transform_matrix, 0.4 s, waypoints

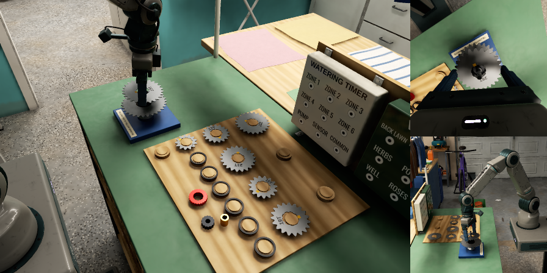R 462 242 976, -8 8 -99, 41 91 4, 102. Base. Camera 230 -464 1461, 39 63 -67, 86 -51 1
matrix: -0.908 0.410 -0.084 0.462 0.404 0.911 0.079 0.242 0.109 0.038 -0.993 0.976; gripper: 0.102
base: 0.000 0.000 0.000

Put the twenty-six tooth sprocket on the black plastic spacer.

matrix: -0.909 0.409 -0.084 0.462 0.403 0.912 0.079 0.243 0.109 0.038 -0.993 0.974; gripper: 0.094
base: 0.000 0.000 0.001
